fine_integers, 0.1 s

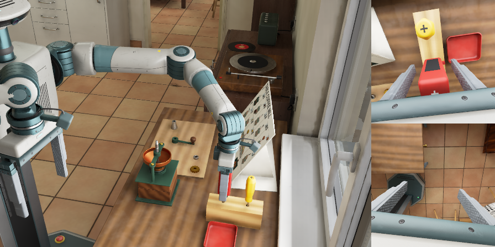R 448 -358 460, 0 0 -100, 0 -100 0, 128. L 728 160 136, -1 0 -100, 16 -99 0, 90. Base. Camera 987 -892 1080, -30 79 -54, 93 36 1
44831,-35819,46029,-31396,7,30,12800,72824,15981,13643,-31291,-2568,186,8973,0,0,0

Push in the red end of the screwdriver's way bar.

44817,-35806,46044,-31402,14,16,12800,72760,16000,12944,-31316,-2502,135,8973,-1,4,3
